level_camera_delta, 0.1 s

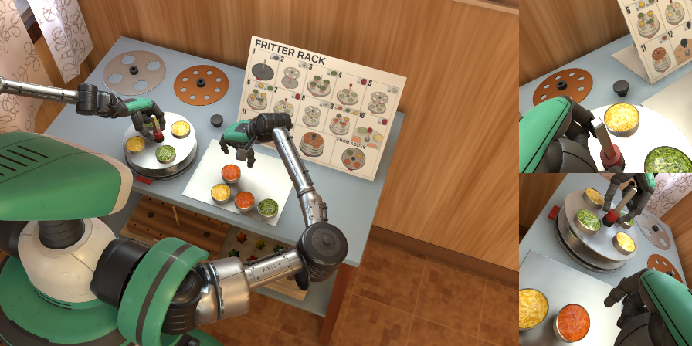R -69 1122 819, 1 100 0, -81 1 58, 42, tips 15 7 125, 15 85 126, 6 44 74, -10 40 66, -21 39 59. L -296 1122 908, 34 92 -21, -57 2 -82, 14, tips 15 -27 124, 15 -68 125, 7 -45 63, -10 -43 56, -22 -42 51. Base. Camera 1213, -1 83 56, 100 1 0

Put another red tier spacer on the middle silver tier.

R500500500500500500499t500500500i500500500m500500500r500500500l500500500 L500498500500500500503t500503500i500499500m500500502r500501501l501500500
